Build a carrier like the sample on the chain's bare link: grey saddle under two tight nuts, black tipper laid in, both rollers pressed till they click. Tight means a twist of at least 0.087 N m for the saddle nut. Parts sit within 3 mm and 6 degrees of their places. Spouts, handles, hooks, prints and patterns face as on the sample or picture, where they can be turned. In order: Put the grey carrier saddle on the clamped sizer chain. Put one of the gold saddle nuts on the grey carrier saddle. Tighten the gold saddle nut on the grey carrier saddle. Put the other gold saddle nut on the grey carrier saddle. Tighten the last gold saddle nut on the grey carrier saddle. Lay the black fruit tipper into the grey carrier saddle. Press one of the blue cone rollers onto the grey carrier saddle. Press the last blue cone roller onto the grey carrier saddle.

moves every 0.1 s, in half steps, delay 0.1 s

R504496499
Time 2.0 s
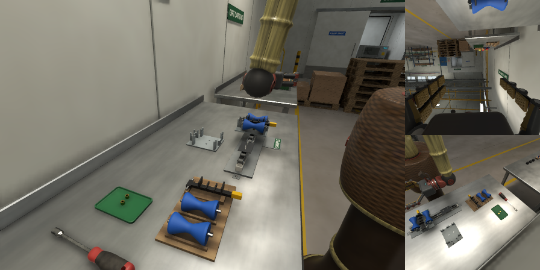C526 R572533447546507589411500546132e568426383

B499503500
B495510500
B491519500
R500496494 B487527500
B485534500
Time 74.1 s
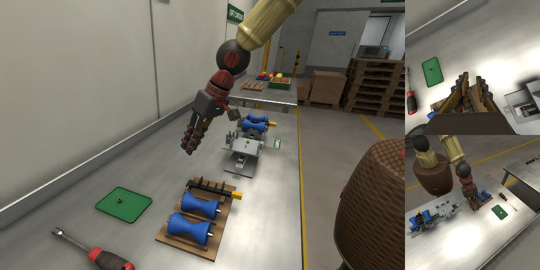C526 R492577380463593509560517578020e591435359

R413526439524424489500
R412526437521424486500
R414528439519422480500
R415526441516424475500
R422524445511428472500
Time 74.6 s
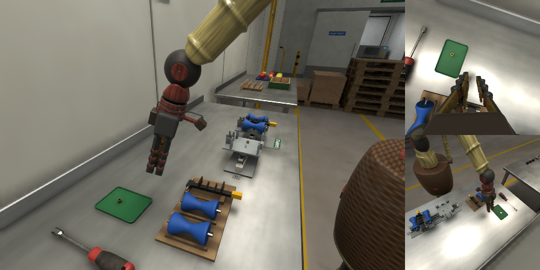C526 R468585364473596504495494600020e572449353

R430522449507432473500
R440518456504440476500
R448514463502450479500
R463514471500462484500
R475516478499472490500
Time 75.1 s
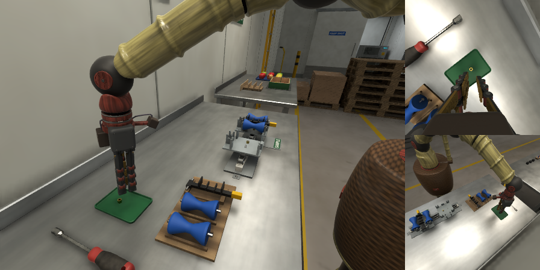C526 R451591352497600501443497582020e552474348

R487514489498484494500
R497510497
R502506499
R504500499501500502500
hold
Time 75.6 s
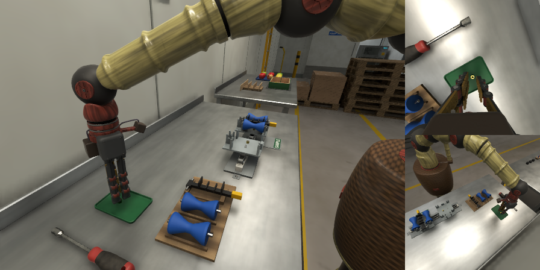C526 R448595349501600500435500576020e547485347

hold
R502496501
hold
hold
hold
hold
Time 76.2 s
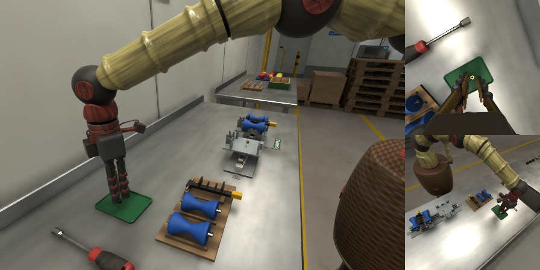C526 R448595349501600500435500576020e546486347

R506494500
hold
hold
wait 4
R504498499498498501500
R502502499498496501500
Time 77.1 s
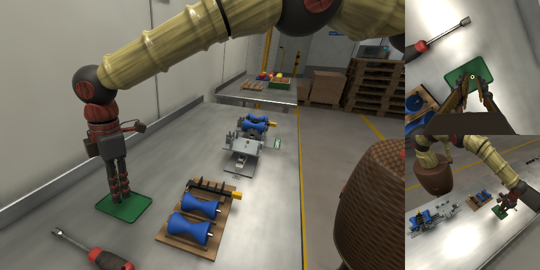C526 R448595350501600500435500576020e547485347

R502512499499494502500
R501516498501492502500
R504516499
R502510499
hold
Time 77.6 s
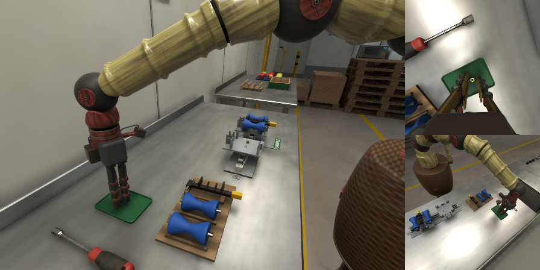C526 R448599349500600500431500573020e546487347

hold
R504494499499500502490
R506496498498500501480
R506496500500500500500
hold
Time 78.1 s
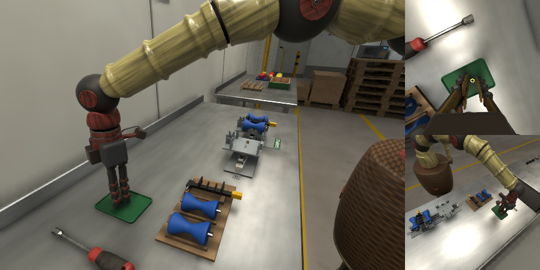C526 R448600349500600499431500573020e546487347

hold
hold
hold
hold
hold
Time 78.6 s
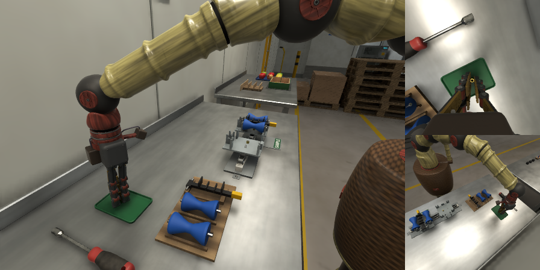C526 R448600349500600500431500573007e546488347

hold
hold
hold
R506484500501498502500
R512472505501496504500
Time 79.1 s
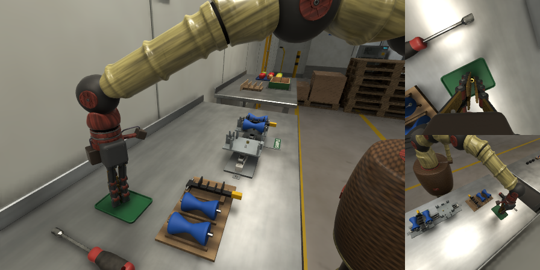C526 R448600349500600500431500573006e546488347

R527466515501488510500
R545470527503480518500
R560468537505474526500
R569466541507470527500
R579464546512466528500
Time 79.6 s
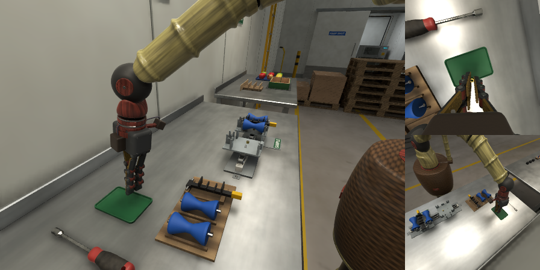C526 R457593356484599501421487560006e556468350

R587464551516462527500
R592462553517460522500
R593462557519460516500
R593464557521460507500
R595466557521460500500
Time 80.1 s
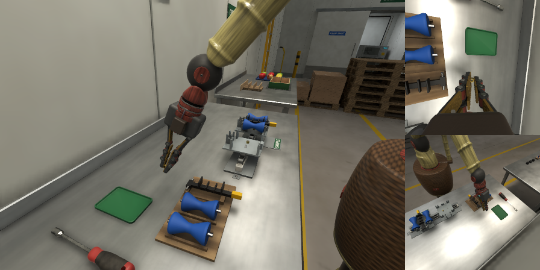C526 R480584370463593505411463526006e578445355

R595466557520460497500
R595466557521460492500
R597470556520460488500
R597472556519460484500
R597476558515458479500
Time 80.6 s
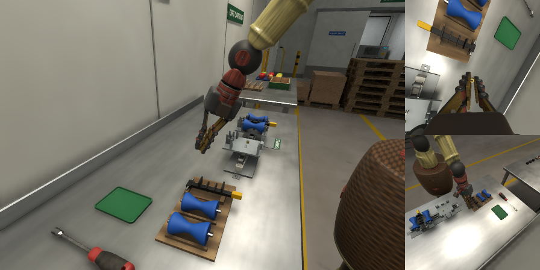C526 R505576385464593508407466486006e596433360

R599480558512456476500
R600488560507456473500
R600494560502456468500
R594500555499458467500
R587506551497462468500
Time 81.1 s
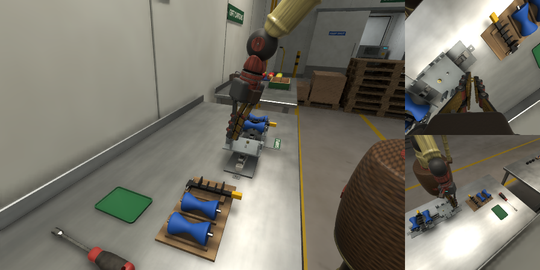C526 R530573400483599503416487448006e607428366

R569518539497470474500
R545534527497478482500
R525538514499488490500
R512528505
R506512500
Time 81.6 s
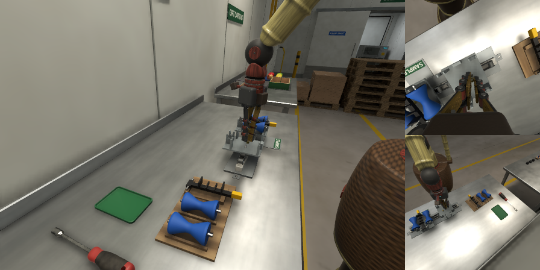C526 R543580408499600499427499432006e604431373

R504502499500500500500
hold
hold
hold
hold
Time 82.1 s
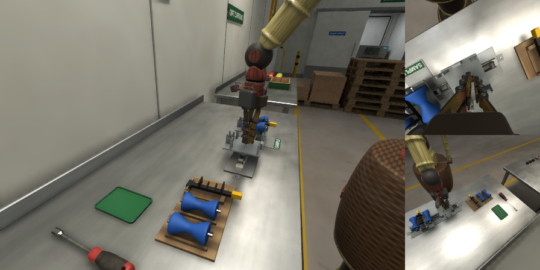C526 R543582408500600499427499431006e603432373

hold
R500498500
hold
hold
hold
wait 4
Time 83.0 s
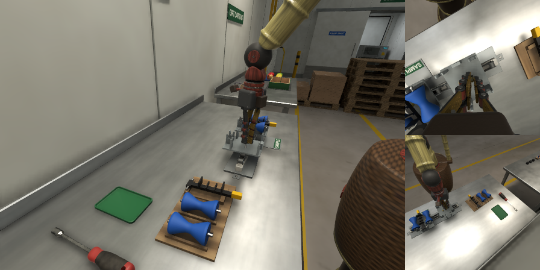C526 R543582408500600499427499432006e603432374

R504502499
R506506498502500499500
R506508498
R504508499
R504508499
R504508499
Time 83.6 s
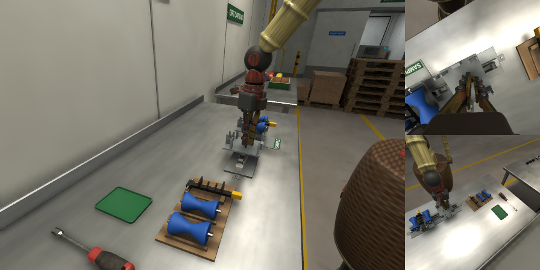C526 R543584408500600500427500431006e602433374

hold
hold
hold
R502498501500520500500
R502498501500544500500
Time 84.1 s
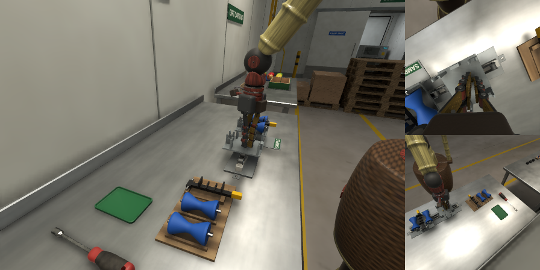C526 R543586407500600500427500431006e601434374

R502498501500574500500
R503498503500600500500
R503498503500612500500
R503498503500614500500
R503498503500614500500
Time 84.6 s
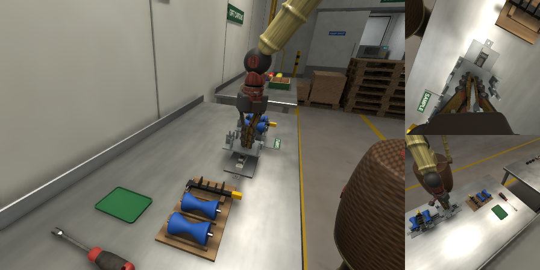C526 R543586408500600500400500495006e601434374

R503498503500616500500
R503498503500616500500
R505498503500614500500
R505498503500614500500
R504498501500614500500
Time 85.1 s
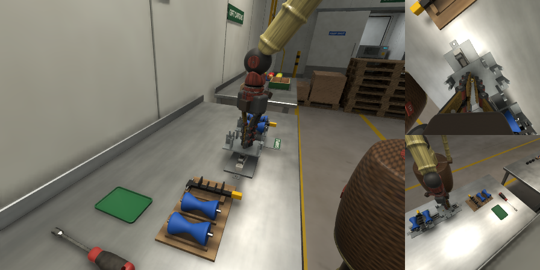C526 R543586408500600500446500584006e601434375

R504498501500614500500
R504498501500616500500
R504498501500616500500
R504498501500614500500
R504498501500614500500
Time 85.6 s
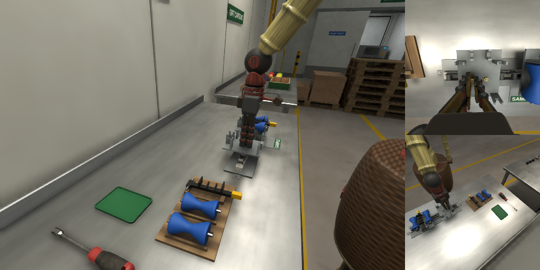C526 R544586408500600500545500589006e601434375

R504498501500614500500
R504498501500614500500
R502498501500614500500
R502498501500616500500
R502498501500616500500
